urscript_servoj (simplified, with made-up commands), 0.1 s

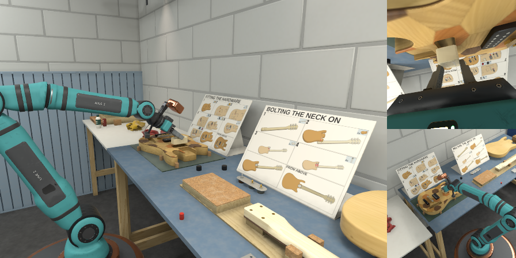R joints 5 -30 133 -5 26 7, 515 -53 99, 77 -11 -63, 15 99 0, 39. Camera -194 -1032 405, 62 76 -22, 77 -63 0
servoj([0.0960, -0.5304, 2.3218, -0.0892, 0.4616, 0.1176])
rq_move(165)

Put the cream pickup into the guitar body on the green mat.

servoj([0.0993, -0.5278, 2.3333, -0.0857, 0.4466, 0.1132])
rq_move(188)
